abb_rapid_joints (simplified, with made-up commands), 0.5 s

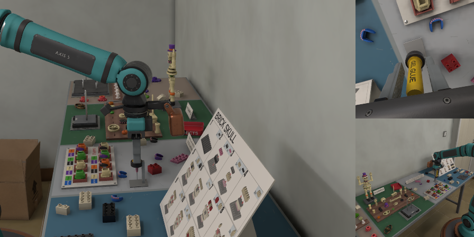R joints 11 -6 115 0 70 -11, 573 -96 89, 0 0 -100, -1 100 0, 37. Base. Camera 590 -1406 641, 7 94 -32, 100 -7 0
MoveAbsJ [10.6,-5.6,115.2,-0.1,70.1,-11.0], v10, fine, tool0;
g_MoveTo 37.4;
Set_base [0.0,0.0,0.0];

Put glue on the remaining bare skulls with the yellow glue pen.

MoveAbsJ [10.6,-5.6,115.3,-0.1,70.1,-10.9], v10, fine, tool0;
g_MoveTo 27.4;
Set_base [-0.1,-0.2,0.0];
